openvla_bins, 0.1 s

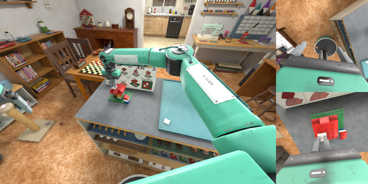R -169 -47 696, -1 73 69, 97 17 -17, 12. L -448 88 338, 0 73 68, 81 -39 43, 110. Base. Camera 561, 0 -73 -68

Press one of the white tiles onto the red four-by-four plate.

128 131 130 128 128 128 27 128 128 128 128 128 128 255 128 128 128
